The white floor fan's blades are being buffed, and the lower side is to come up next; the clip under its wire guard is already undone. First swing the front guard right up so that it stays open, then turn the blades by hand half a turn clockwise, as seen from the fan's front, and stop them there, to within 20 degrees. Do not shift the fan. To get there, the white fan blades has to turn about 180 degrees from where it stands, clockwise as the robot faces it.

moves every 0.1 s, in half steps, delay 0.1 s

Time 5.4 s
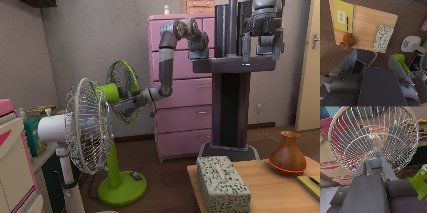C514 R447551449404526486486500599047e515472475 L588509416500600501400500493094e620416466

R501538502e500540500 L501538502e500540500
R501538502e500540500 L501538502e500542500
R502540501e500542500 L502540501e500542500
R502538501e500542500 L502540501e499542498
R502534501e500538500 L502536501e500540500
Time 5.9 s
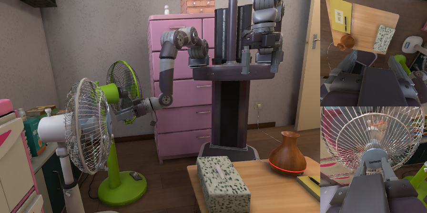C514 R447562449404526486486500599047e515483475 L588520416500600501400500493094e620427466

R502536501e500540500 L501538502e500542500
R501540502e500544500 L502540501e500542500
R501540502e500544500 L502540501e499542498
R500534500e500538500 L502536501e500540500
R502538501e501542498 L501540502e500542500
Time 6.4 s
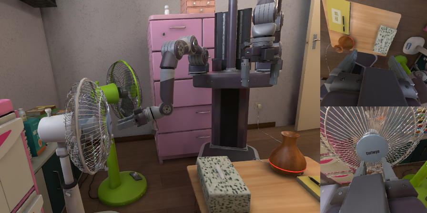C514 R447573449404526486486500599047e515493475 L588530416500600501400500493094e620438466

R502540501e500542500 L501540502e498542499
R502540501e500542500 L502540501e498542499
R500536500e500540500 L502538501e500540500
R501536502e500540500 L502538501e500542500
R501536502e500540500 L502536501e500542500
